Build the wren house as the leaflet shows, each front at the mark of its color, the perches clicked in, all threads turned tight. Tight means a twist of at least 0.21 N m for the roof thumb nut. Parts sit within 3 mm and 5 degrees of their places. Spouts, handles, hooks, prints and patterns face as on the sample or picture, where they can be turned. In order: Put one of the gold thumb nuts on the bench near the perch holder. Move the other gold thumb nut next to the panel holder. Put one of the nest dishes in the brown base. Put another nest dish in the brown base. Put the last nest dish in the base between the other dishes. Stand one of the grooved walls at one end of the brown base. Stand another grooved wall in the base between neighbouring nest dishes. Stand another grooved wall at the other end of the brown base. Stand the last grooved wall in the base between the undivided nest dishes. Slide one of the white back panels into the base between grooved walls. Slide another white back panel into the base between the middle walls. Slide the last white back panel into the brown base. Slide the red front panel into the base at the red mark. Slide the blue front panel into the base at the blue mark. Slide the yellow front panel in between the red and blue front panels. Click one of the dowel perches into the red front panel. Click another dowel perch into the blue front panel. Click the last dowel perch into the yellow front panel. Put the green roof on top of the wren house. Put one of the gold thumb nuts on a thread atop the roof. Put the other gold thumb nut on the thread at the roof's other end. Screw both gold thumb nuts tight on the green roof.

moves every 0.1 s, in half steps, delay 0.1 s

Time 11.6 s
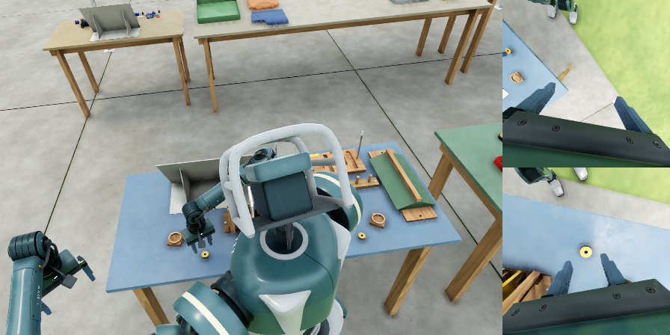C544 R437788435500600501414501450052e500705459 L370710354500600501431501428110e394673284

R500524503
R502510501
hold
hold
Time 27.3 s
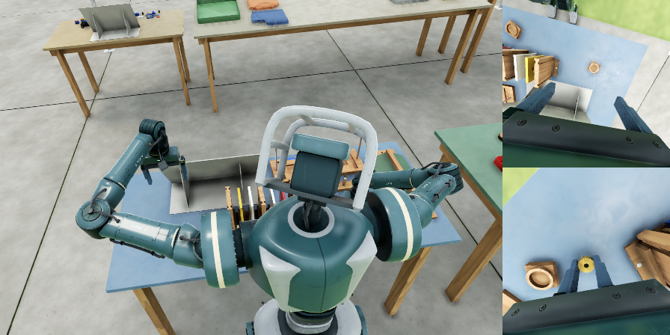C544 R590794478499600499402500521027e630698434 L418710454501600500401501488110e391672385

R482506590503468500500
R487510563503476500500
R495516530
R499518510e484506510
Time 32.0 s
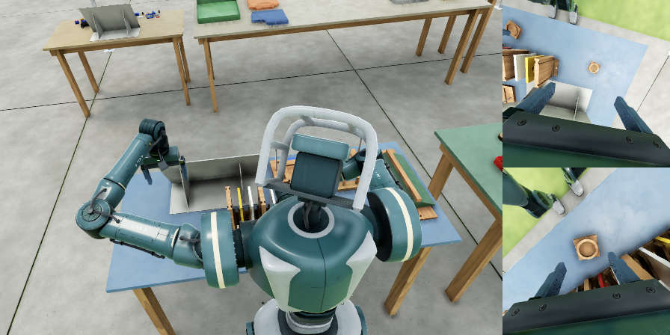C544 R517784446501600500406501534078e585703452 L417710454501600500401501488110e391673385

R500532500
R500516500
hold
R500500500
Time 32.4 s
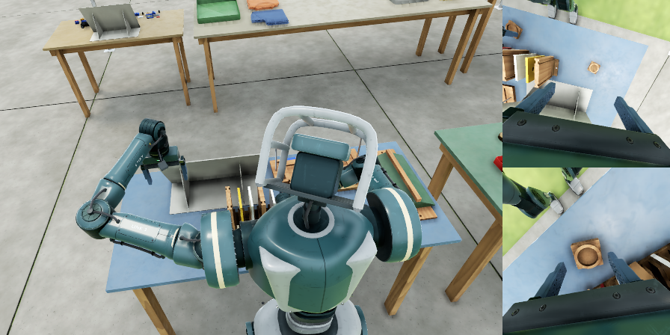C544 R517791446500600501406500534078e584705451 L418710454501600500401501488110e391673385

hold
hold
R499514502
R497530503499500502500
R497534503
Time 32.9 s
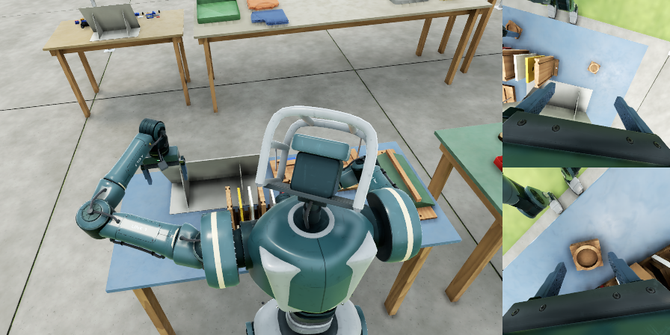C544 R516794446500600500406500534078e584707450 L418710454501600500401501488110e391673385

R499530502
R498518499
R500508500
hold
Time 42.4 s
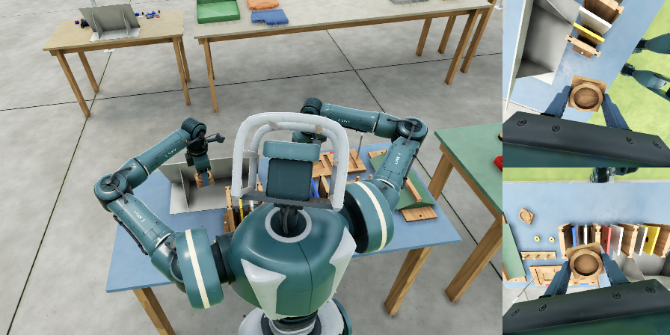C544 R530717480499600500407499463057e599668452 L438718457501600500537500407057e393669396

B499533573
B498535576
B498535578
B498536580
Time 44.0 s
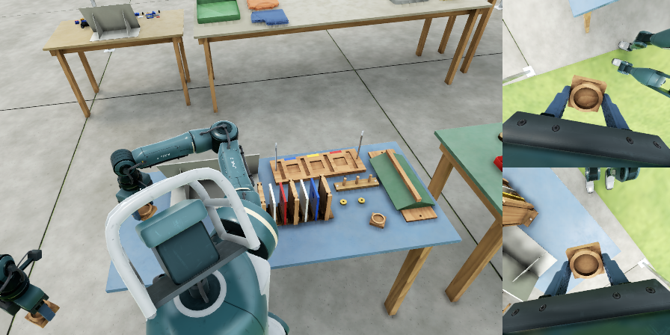C544 R398717425499600500460500408057e467668454 L349718343500600501592500461057e360669268

hold
B504502501
B510505499
B518510500
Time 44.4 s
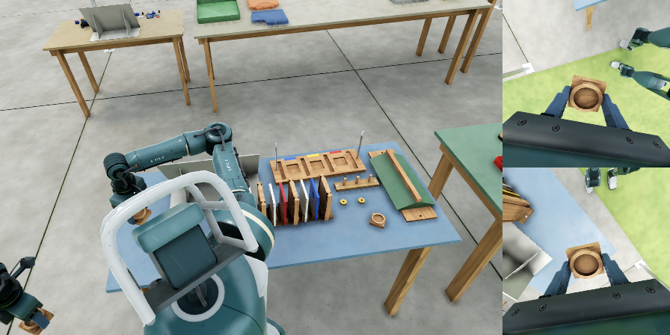C544 R395717424499600499461499408057e463668453 L347717342500600501592500462057e358669266

B526514500
B533518500
B540522500
B545525500
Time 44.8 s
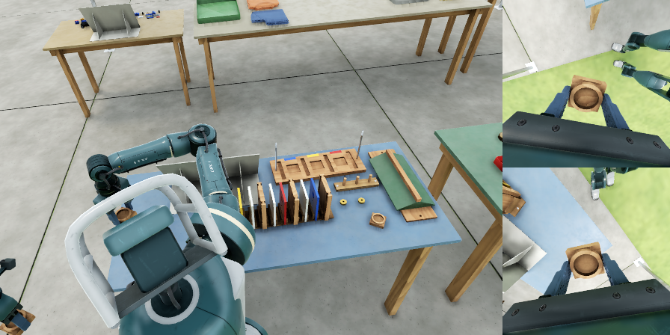C544 R379717422499600500461499408057e447668452 L331717340500600501592500462057e343669265

B549527500
B554530500
B557531500
B559532500
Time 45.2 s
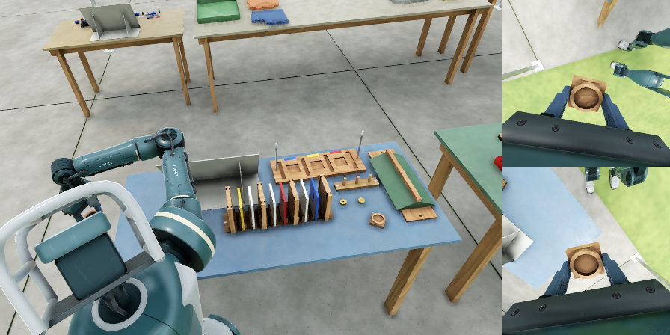C544 R352717420499600500461499408057e421668449 L305718338500600501592500462057e316669263

B561533500
B560533500
B560533500
B558532500
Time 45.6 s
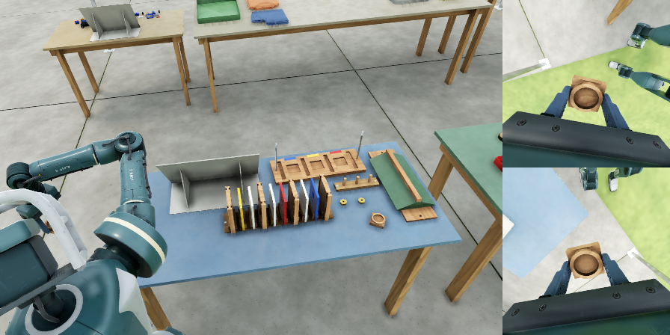C544 R322717417499600500461499408057e390668447 L274718335500600501592500462057e286669260

B555530500
B550527500
B546525500
B542523500
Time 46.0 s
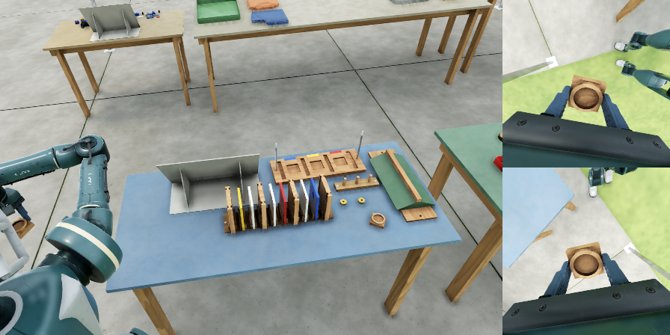C544 R296717415499600500461499408057e364668445 L248717333500600501592500462057e260669258

B534519500
B527515500
B521511500
B514507500
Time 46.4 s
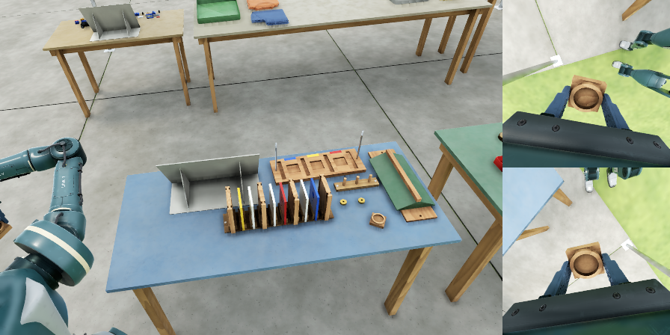C544 R281717414499600500461499408057e350668443 L234718332500600501592500462057e245669257

hold
B502502497
B504503492
B508504485
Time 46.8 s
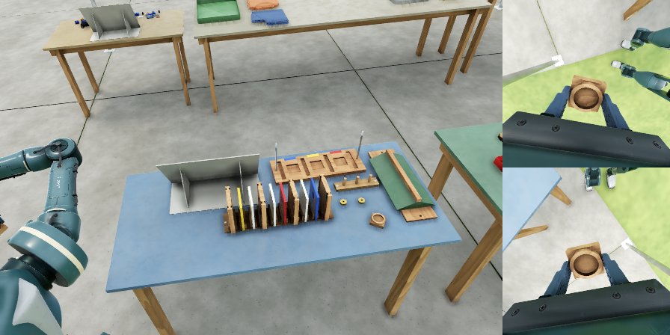C544 R280717414499600500460499408057e349668443 L232717333500600501592500461057e242669258

B511506478
B514509471
B518510465
B521512459
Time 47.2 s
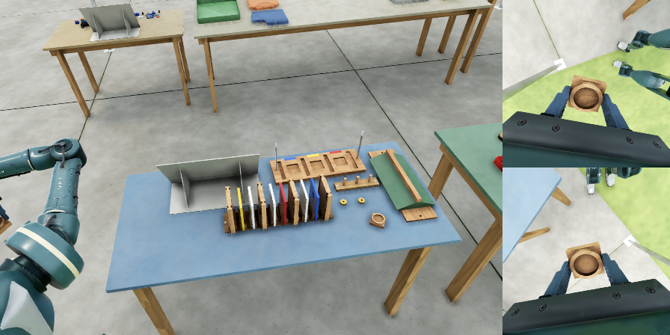C544 R282717420499600500453499412057e353668443 L227717342500600501588500453057e231669267

B524513454
B526514449
B529515443
B531517437
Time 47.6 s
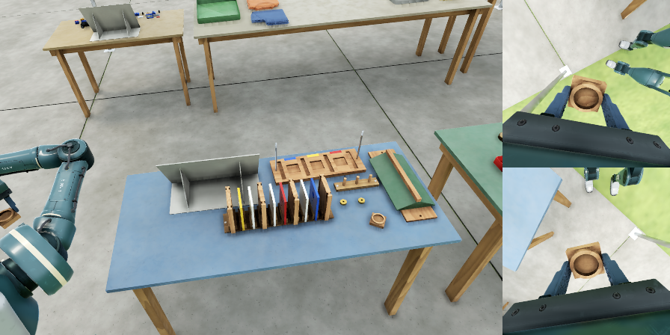C544 R287717429499600500440499420057e361668441 L220717361500600501580500440057e213669286

B533518434
B536519431
B538520426
B539520424
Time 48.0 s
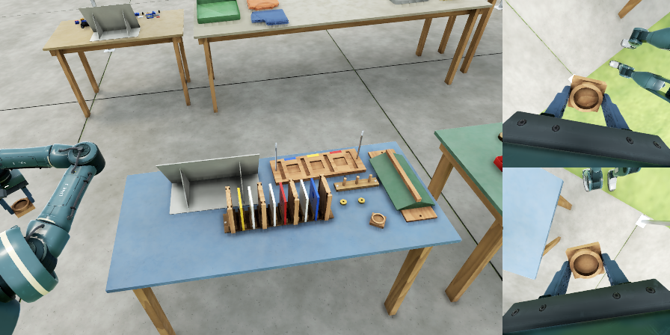C544 R296717440499600500424499435057e370668436 L216718388500600500565500424057e193669316

B540520421
B541521420
B542521418
B543522416
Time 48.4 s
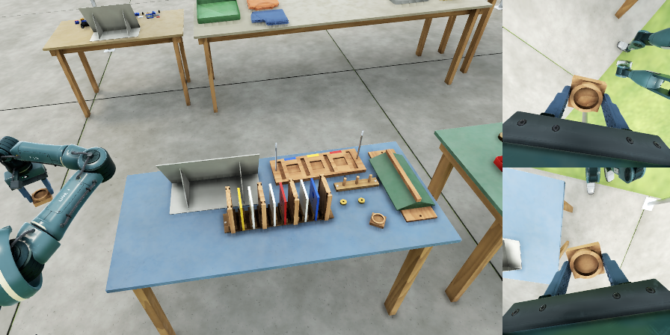C544 R309717451499600500410499456057e380668428 L219717420501600500545500411057e179669356

B543522416
B542522418
B542521418
B541521419
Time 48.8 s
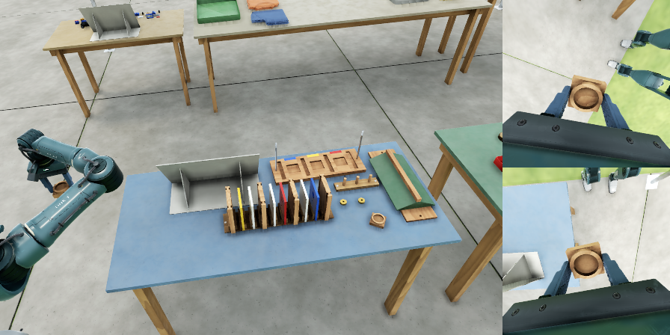C544 R325717458499600501402499480057e388668418 L230717451501600500521500402057e175669399

B540520421
B539520424
B538520426
B536519430
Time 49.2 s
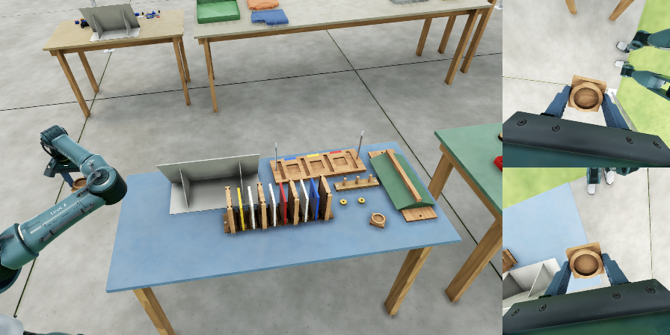C544 R340717461499600501400499504057e392668407 L247718476501600500497500400057e181669439

B534518433
B531516438
B529516442
B527515447
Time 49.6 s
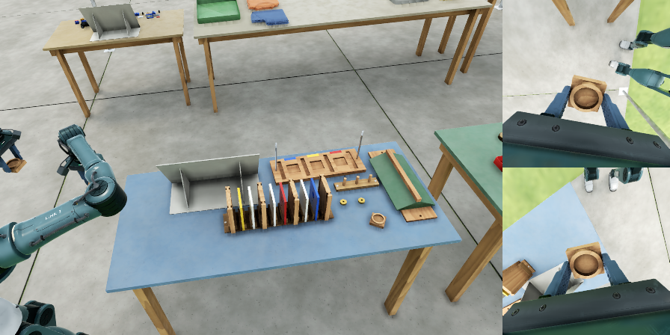C544 R354717460499600501403499523057e394668397 L265718493500600500478500403057e193669470

B524513452
B521511458
B518510464
B515509471
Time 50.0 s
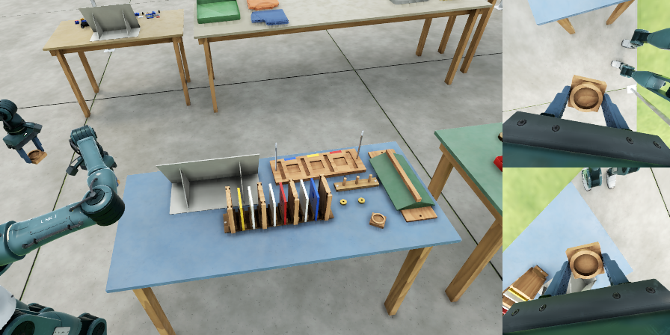C544 R363717458499600501407499536057e394668390 L279718503500600500465500406057e204669489

B512507477
B508505483
B505503490
hold
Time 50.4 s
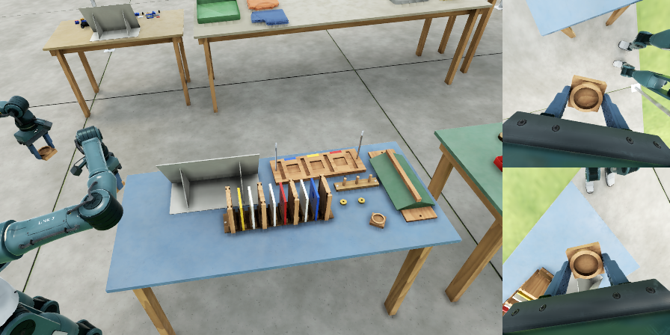C544 R366717457500600501409499541057e394668388 L285718506501600500460500408057e210669496

B503502499
B508505500
B516510500
B522514500
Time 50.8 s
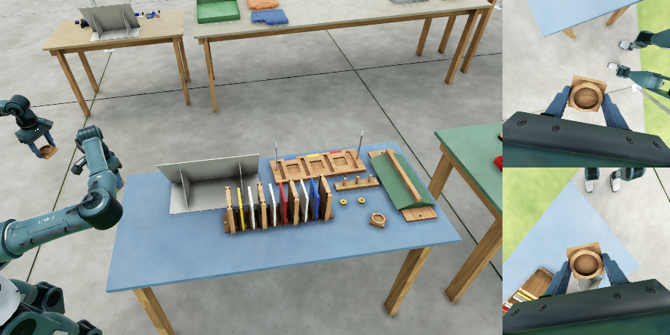C544 R366717460500600501409499541057e394668392 L285717510501600500460500408057e209669501

B527517500
B532520500
B537523500
B542525500
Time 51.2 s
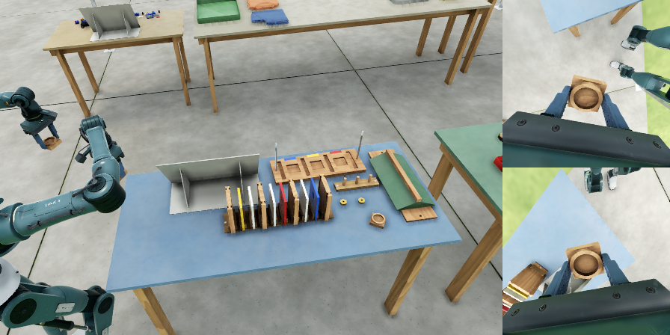C544 R364717477500600501409499541057e392668408 L283717526501600500460500408057e207669517

B546528500
B550531500
B553533500
B555534500
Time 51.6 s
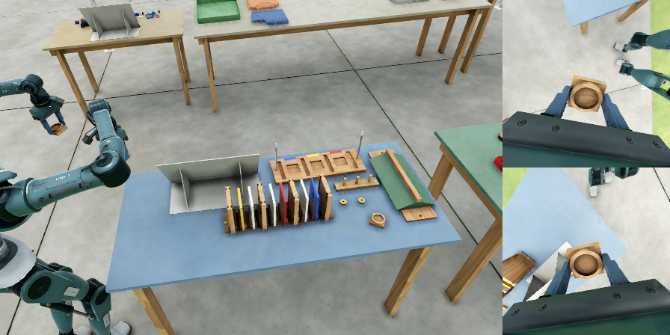C544 R361717502500600501409499541057e389668433 L280717552501600500460500408057e204669542

B557535501
B560537501
B560537500
B560537500
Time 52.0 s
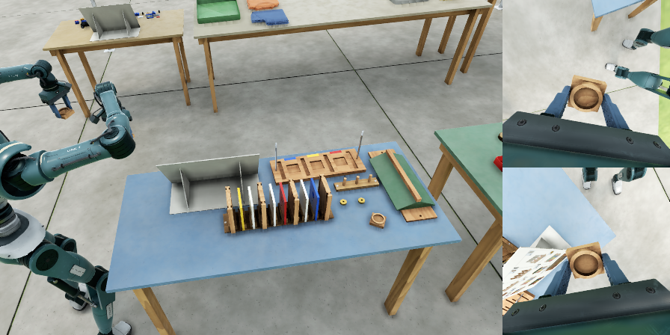C544 R357717533500600501409499541057e385668464 L276718582501600500460500408057e201669572

B560537500
B560537500
B558536500
B557535500
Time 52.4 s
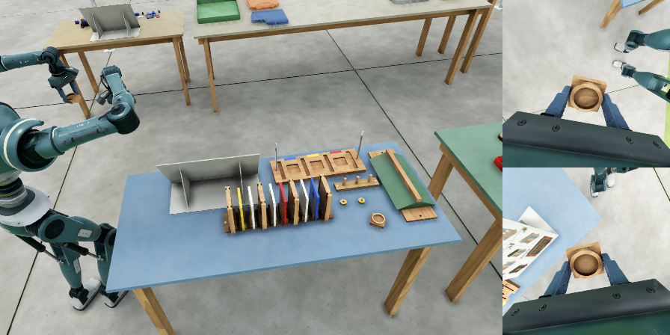C544 R354717564500600501409499541057e382668494 L272718613501600500460500408057e197669603

B554533500
B551531500
B547529500
B543526500
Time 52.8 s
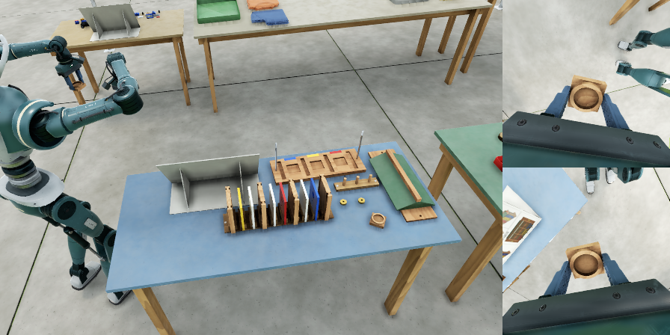C544 R351717590500600501409499541057e379668521 L270718640501600500460500408057e194669630

B538523501
B533521501
B528518500
B523514500
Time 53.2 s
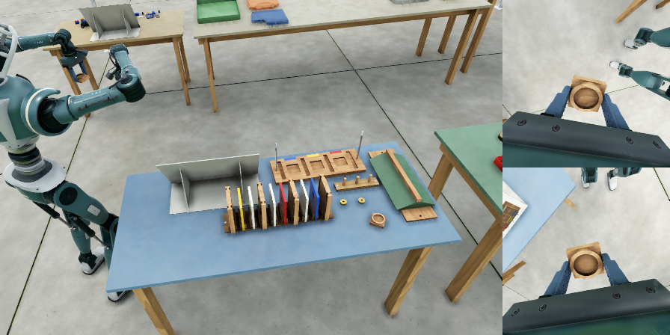C544 R348717608500600501409499540057e377668539 L267718657501600500460500408057e192669647

B517510500
B511507500
B505504500
B503502498
